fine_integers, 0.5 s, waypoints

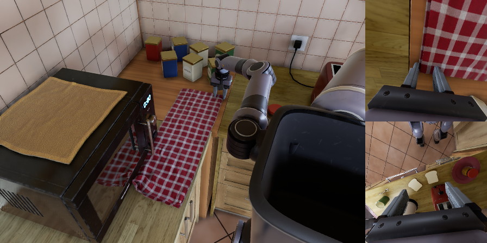R 374 -124 401, 0 0 -100, 0 100 0, 94. L 557 483 17, 11 3 -99, -11 99 2, 36. Camera -461 181 844, 64 33 -69, 44 -90 -2
37373,-12400,40131,7,-31413,0,9400,55653,48287,1732,-1626,30295,398,3627

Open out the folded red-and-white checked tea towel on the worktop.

37371,-12398,40131,5,-31410,0,9400,55656,48283,1634,-1625,30296,398,27
